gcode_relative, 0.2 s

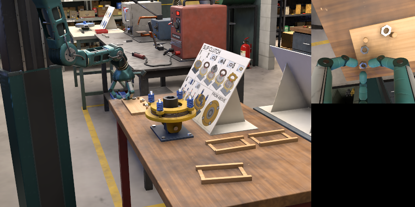R 5 382 16, 0 0 -100, 42 -91 0, 30, tips 0 -23 137, 20 11 136, -20 12 137. Base. Camera 1456 -641 529, -74 61 -29, 65 76 -4

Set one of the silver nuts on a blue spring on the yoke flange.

G91 G1 X0.8 Y0.1 Z-4.0 A0.0 B0.0 C0.0 S29.8
